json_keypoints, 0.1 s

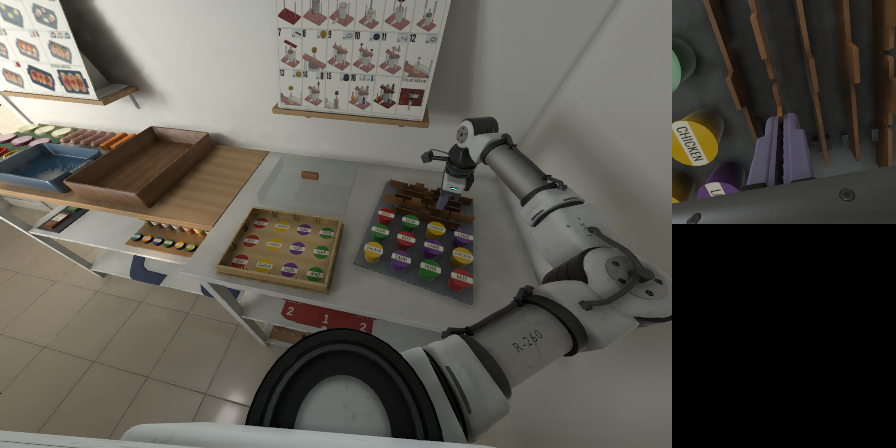R 751 -279 62, 1 0 -100, 95 -32 1, 3. Base. Camera 248 5 532, 65 4 -76, 6 -100 0
{"arm": {"points": [750.1, -279.4, 181.7, 740.1, -275.7, 61.7, 761.7, -283.1, 61.8]}, "base": [0.0, 0.0, 0.000]}

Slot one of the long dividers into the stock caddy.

{"arm": {"points": [747.2, -273.1, 220.0, 738.3, -269.8, 100.0, 757.6, -276.3, 100.1]}}
